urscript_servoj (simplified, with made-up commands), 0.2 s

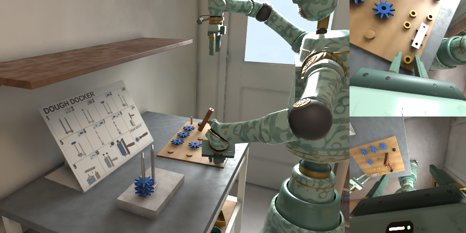R joints 134 23 -107 81 -95 116 -165, 495 -120 361, 0 0 -100, 0 -100 0, 110. L joints 40 83 -64 115 122 -48 127, 372 296 24, 16 -62 -77, -97 -25 0, 32. Torso joints 340. Base. Camera 179 1216 552, 34 -87 -36, -93 -36 -1
right: servoj([2.3324, 0.3973, -1.8724, 1.4054, -1.6607, 2.0206, -2.8753])
right: rq_move(0)
left: servoj([0.7038, 1.4429, -1.1159, 1.9986, 2.1363, -0.8313, 2.2113])
left: rq_move(181)
set_torso([0.340])
set_base([0.000, 0.000, 0.0000])

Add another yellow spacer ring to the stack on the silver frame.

left: servoj([0.7030, 1.4407, -1.1163, 1.9964, 2.1362, -0.8311, 2.2105])
left: rq_move(233)
